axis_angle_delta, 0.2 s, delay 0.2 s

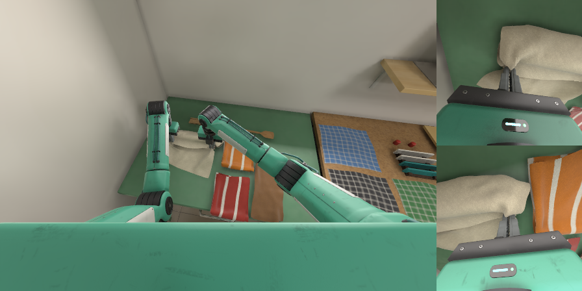R 600 32 821, 3 -1 -100, -18 -98 0, 3. L 638 239 823, 3 -1 -100, -18 -98 1, 3. Base. Head 0 55. Camera 128 1 1504, 57 0 -82, 0 -100 0

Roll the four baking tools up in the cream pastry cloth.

right position: 0.0 0.0 0.0; gripper: 0.4
left position: 0.0 0.0 0.0; gripper: 0.4
base: 0.0 0.0 0.0
